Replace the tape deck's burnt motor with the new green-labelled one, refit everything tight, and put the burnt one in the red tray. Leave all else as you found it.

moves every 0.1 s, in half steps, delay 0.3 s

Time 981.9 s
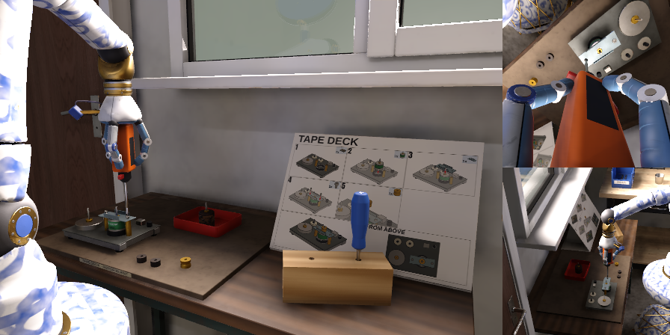C513 R426544462499600502507498600040t500475645i527516646m475514645e420462382

R500522500
hold
hold
hold
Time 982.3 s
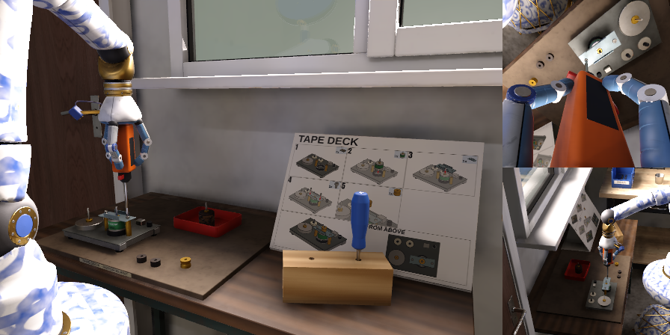C513 R426544462499600502507498600040t500475645i527516646m475514645e420462382

hold
hold
hold
hold
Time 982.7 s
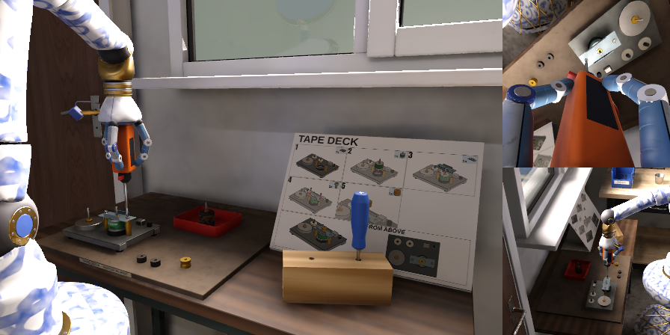C513 R426545462499600502507498600040t500475645i527516646m475514645e420462382

R500520500
hold
hold
hold
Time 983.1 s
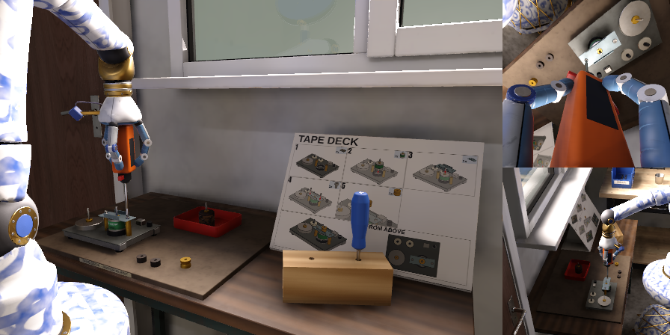C513 R426545462499600502507498600040t500475645i527516646m475514645e420462382

hold
hold
hold
R497516500498496501500
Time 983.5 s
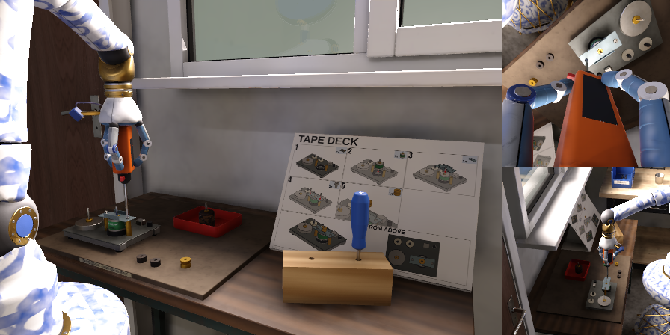C513 R427545462499600502506498600041t500476644i533509645m483519644e420462382

R497516500498490501500
R498516501498482501500
R498516501498476501500
R500516500500476500500
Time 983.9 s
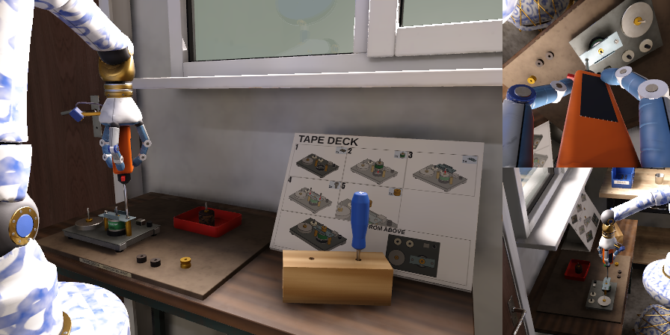C513 R427545462500600502500498600040t500475644i533510645m482518644e420462382

R500516500500480500500
R500510500500488500500
R500502500499494498500
R500494500
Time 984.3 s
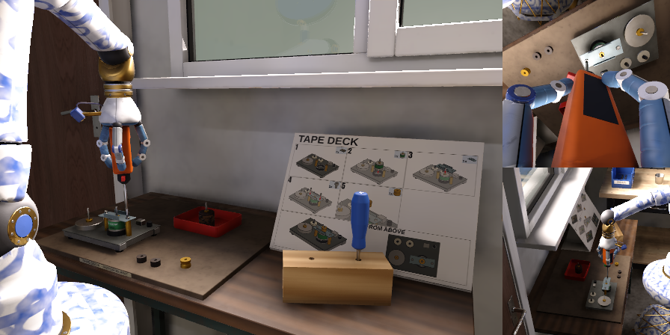C513 R426545462499600502483498599040t500475645i530513646m478515645e420462382

R500486500
R502470499
R497460502
R473460515
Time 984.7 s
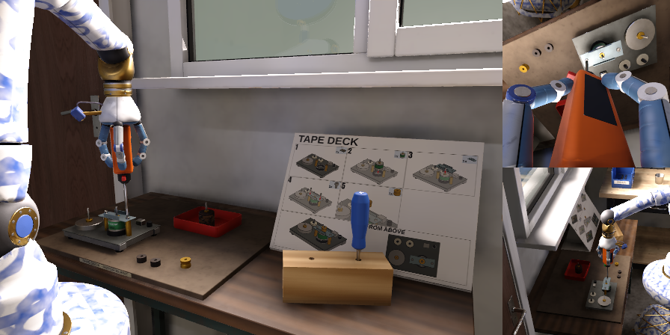C513 R426544462500600501481499598040t500475645i529513646m477514645e420462382

R449468528e485506521
R435484536
R431498538i469484484m528485483
R456514525
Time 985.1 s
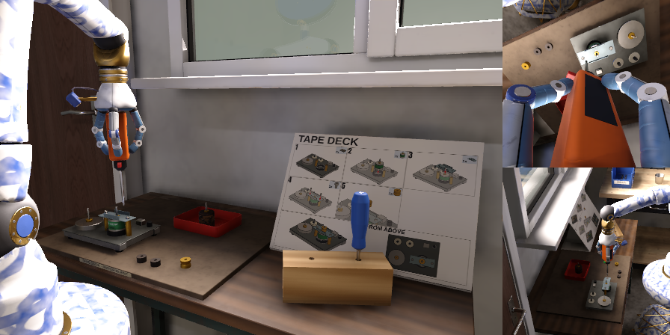C513 R421536465500600501481499598040t500475645i528513646m477514646e419463383

R480524510
R496516501
hold
hold
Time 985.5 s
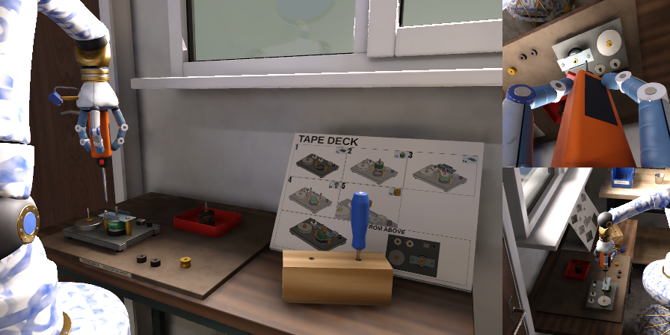C513 R410539471500600501481500598040t500475645i529513646m477514645e417465389

hold
R500508500501500502500
R497518500502500503500
R497520500
R500516500
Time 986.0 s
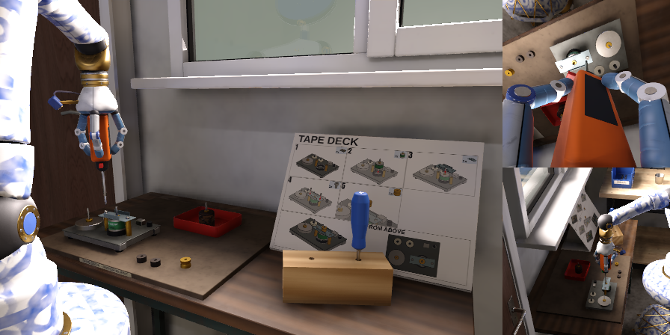C513 R410539471500600501481499598040t500475645i529513646m477514645e417465389

R500514500
R500514500
R500518500
R500520500
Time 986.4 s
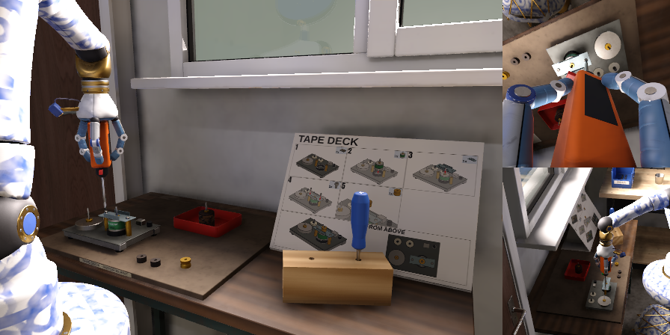C513 R410544471499600502481498598040t500475645i529513646m477514645e417465390

R500520500i468485484m526483485
hold
hold
R501520502
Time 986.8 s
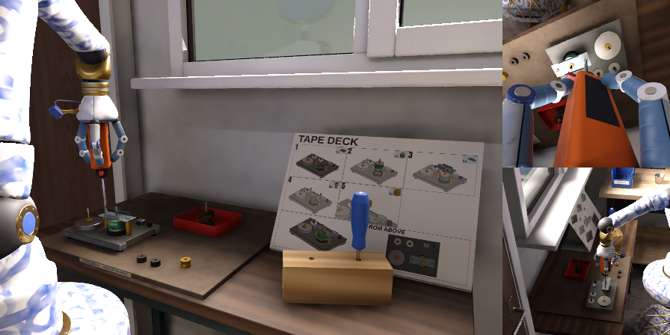C513 R410544471498600503481497598040t500475644i529513646m478515645e417465390

hold
hold
hold
hold
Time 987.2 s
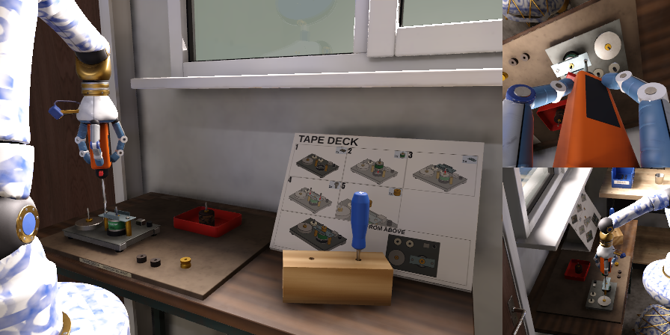C513 R410544471498600503481497598040t500475644i529513646m477515645e417465390

hold
hold
R500518500
hold
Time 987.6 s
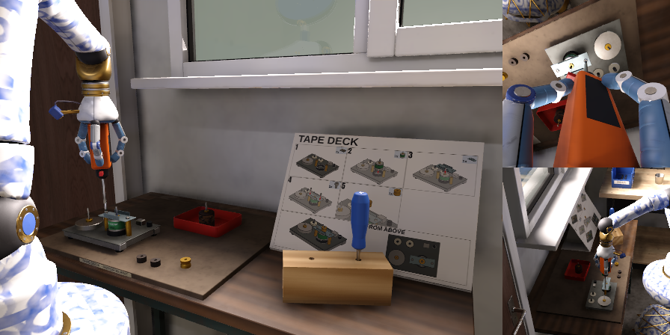C513 R410544471498600503481497598040t500475644i529513646m477515645e417465390

hold
hold
hold
hold
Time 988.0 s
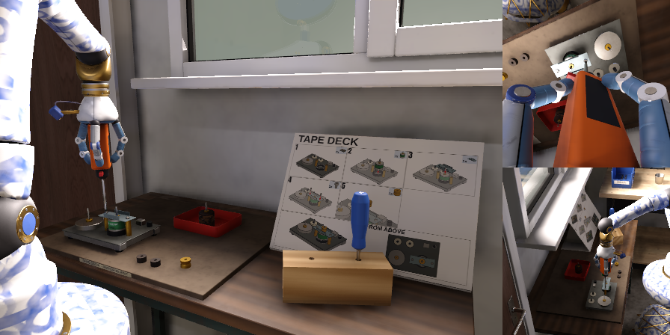C513 R410545471498600503481497598040t500475644i529514646m477515645e417465390

hold
hold
R500516500
hold
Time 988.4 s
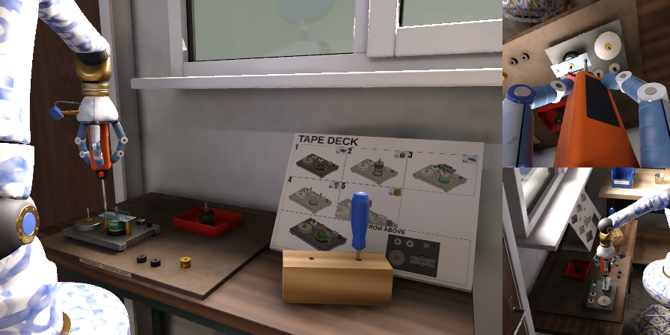C513 R410545471498600502481497598040t500475644i529514646m477515645e417465390

hold
hold
hold
hold
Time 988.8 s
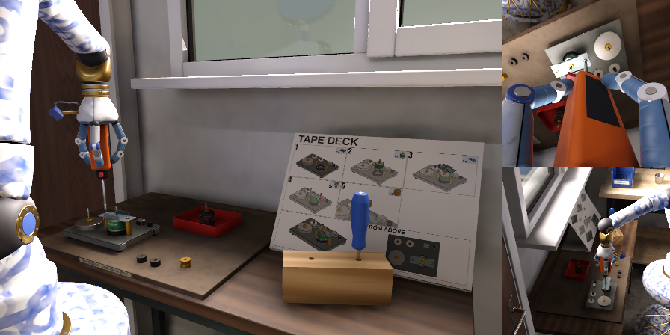C513 R410545471498600502481497598040t500475644i529514646m477515645e417465390

R500514500i466488484m524480485
hold
Rt500520491i463492484m520476486
hold
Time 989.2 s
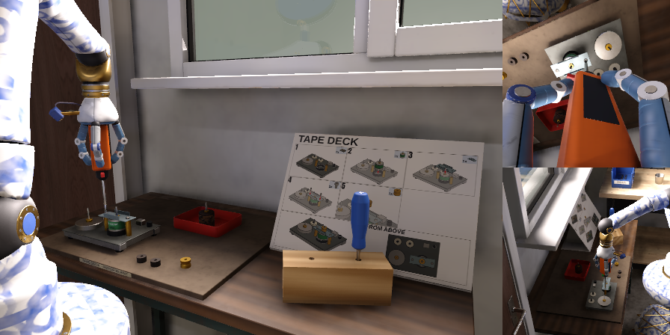C513 R410545471499600503479497598040t500476644i532510646m481518645e417465390

Ri462493483m520476485
R497514500497498502500
R497514500497490502500i462494483m520475485
R499514498498484501500
R500514500498478501500
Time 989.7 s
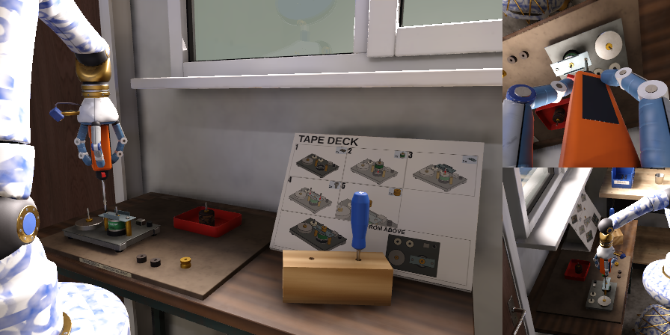C513 R410545471499600503478497597040t500476644i532510646m480518645e417465390

R500512500498482501500
R500510500500488500500
R500502500500494500500i466488484m525480484
R503492500
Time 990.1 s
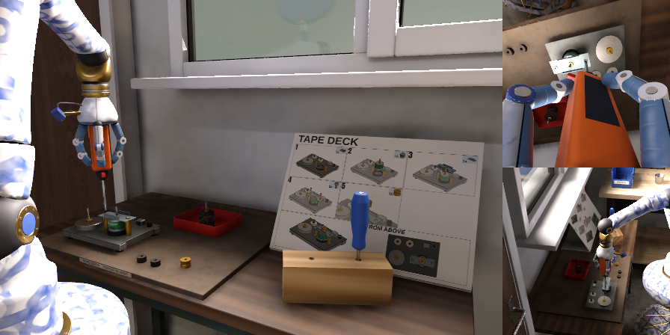C513 R410545471498600502463498593040t500476644i528514645m477514645e417465390

R503482500
R502470499i468487484m527482484
R508446494i470483484m529485484
R520436487500504500500
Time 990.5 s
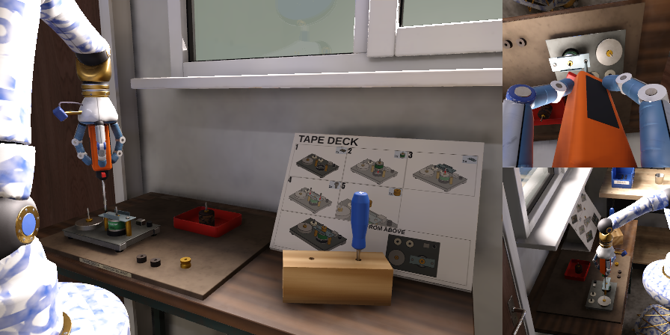C513 R410545471498600501458498591040t500475645i527515646m475513645e417465390

R551464475500508500500i474481484m533488483
R580488461500510500500
R590496451500512500500
R590498453498512501500
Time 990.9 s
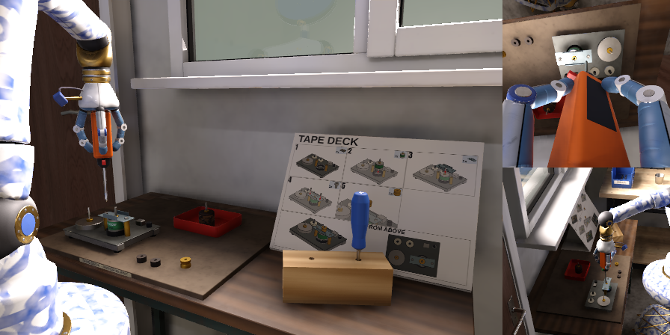C513 R413535469498600502460498592040t500475645i525515646m473511646e418463386

R588498455497512500500
R592498452499512498500
R592498452499510498500i471484484m530486483
R592498452499510498500
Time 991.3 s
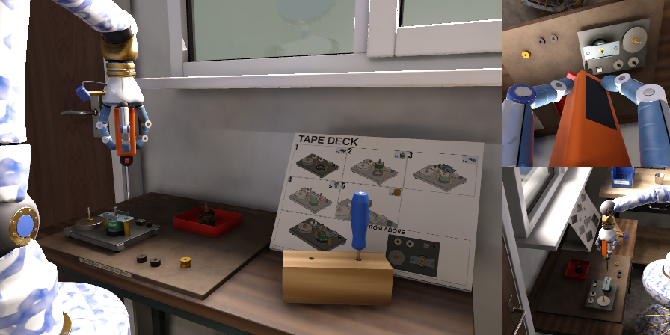C513 R434534460498600502469497595040t500475645i526515646m474512646e421462377

R590498456499512498500
R590498453499512498500
R593498454499512498500
R590498453499512498500
